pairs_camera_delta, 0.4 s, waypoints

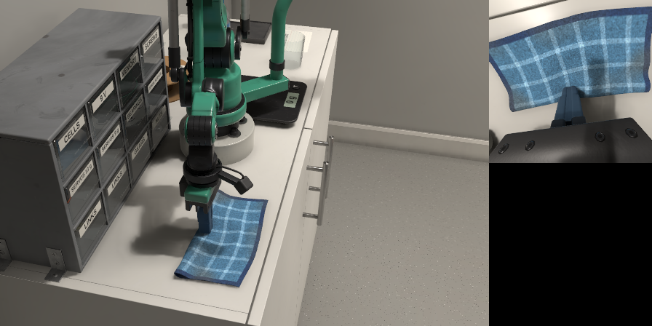R -62 98 912, 0 80 60, -24 58 -78, 0. Camera 1440, 0 -80 -60

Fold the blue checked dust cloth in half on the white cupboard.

position x=+0 y=-19 z=-15 rotation rx=+0.0 ry=-0.4 rz=-0.3 grip=+40
